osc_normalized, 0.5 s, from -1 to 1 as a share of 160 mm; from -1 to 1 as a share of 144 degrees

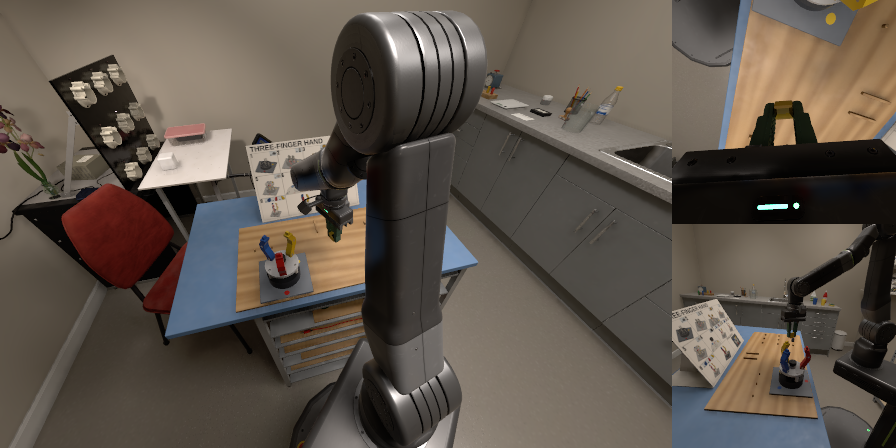R 334 316 154, 0 -1 -100, 34 94 -1, 19. Base. Head 31 43. Camera -99 45 675, 62 38 -68, 52 -85 0

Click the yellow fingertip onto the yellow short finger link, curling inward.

[-0.389, 0.529, 0.313, 0.001, -0.003, 0.096, 1.00, 0.000, 0.000, 0.000, 0.000, 0.000]
